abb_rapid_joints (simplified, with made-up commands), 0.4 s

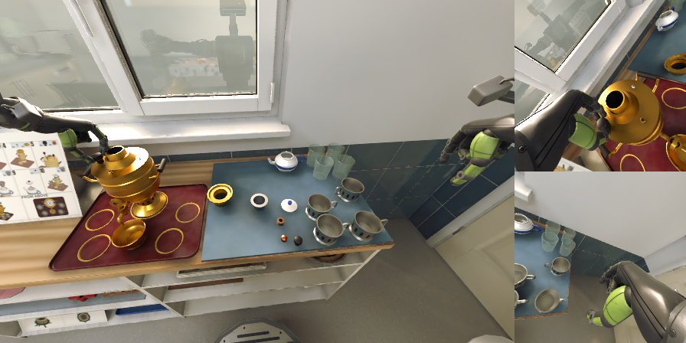R joints 124 93 -84 124 79 -104 52, 341 -441 303, -1 -1 -100, 88 -48 0, 38, tips 15 10 124, 15 84 125, 6 43 74, -10 40 66, -22 39 60. L joints 108 66 -94 77 102 -68 -13, 551 409 244, -1 1 -100, -91 41 1, 23, tips 15 -27 124, 24 -64 125, 6 -66 125, -10 -41 57, -22 -40 51. Torso joints 330. Base. Head -6 42. Camera 104 -8 545, 74 -7 -67, -10 -100 0
T_ROB_R: MoveAbsJ [124.5,92.8,-84.5,124.1,78.6,-104.5,52.3], v10, fine, tool0;
T_ROB_R: g_MoveTo 37.9;
T_ROB_R: Set_thumb [15.5,10.4,124.0];
T_ROB_R: Set_index [15.2,83.5,125.2];
T_ROB_R: Set_middle [6.3,43.2,74.4];
T_ROB_R: Set_ring [-9.9,40.4,66.1];
T_ROB_R: Set_little [-21.6,39.3,59.8];
T_ROB_L: MoveAbsJ [107.8,66.1,-94.0,77.4,102.1,-68.0,-13.1], v10, fine, tool0;
T_ROB_L: g_MoveTo 22.8;
T_ROB_L: Set_thumb [15.4,-27.3,124.1];
T_ROB_L: Set_index [23.6,-64.5,125.2];
T_ROB_L: Set_middle [6.1,-65.8,125.3];
T_ROB_L: Set_ring [-10.0,-40.5,56.5];
T_ROB_L: Set_little [-22.0,-40.4,51.1];
Set_torso [329.9];
Set_base [0.0,0.0,0.0];
Set_head [-5.7,42.1];

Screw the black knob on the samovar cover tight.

T_ROB_R: g_MoveTo 38.1;
T_ROB_R: Set_thumb [15.4,10.5,124.0];
T_ROB_R: Set_index [15.4,83.2,125.2];
T_ROB_R: Set_middle [6.4,43.2,74.6];
T_ROB_R: Set_ring [-9.9,40.5,65.6];
T_ROB_R: Set_little [-21.4,39.3,59.9];
T_ROB_L: MoveAbsJ [111.6,65.9,-98.0,90.5,75.8,-73.1,40.0], v150, fine, tool0;
T_ROB_L: g_MoveTo 26.8;
T_ROB_L: Set_thumb [15.5,-26.0,124.0];
T_ROB_L: Set_index [23.5,-67.6,125.3];
T_ROB_L: Set_middle [6.1,-68.7,125.3];
T_ROB_L: Set_ring [-9.9,-41.4,61.6];
T_ROB_L: Set_little [-21.0,-39.4,56.1];
Set_base [0.0,0.1,0.0];
